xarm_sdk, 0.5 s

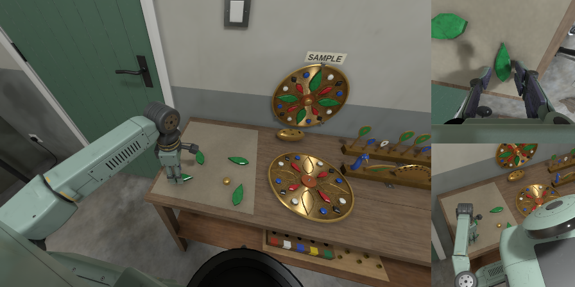R 491 302 818, 0 1 -100, -90 -43 0, 47. Base. Camera 231 33 1307, 65 29 -70, 41 -91 0
arm.set_servo_cartesian([490.6, 301.8, 818.1, -179.8, 0.3, -64.2])
arm.set_gripper_position(334)
base.move(0.0, 0.0, 0.0)

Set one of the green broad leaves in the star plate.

arm.set_servo_cartesian([490.7, 301.7, 806.1, -179.7, 0.3, -64.2])
base.move(-0.2, -0.3, 0.0)
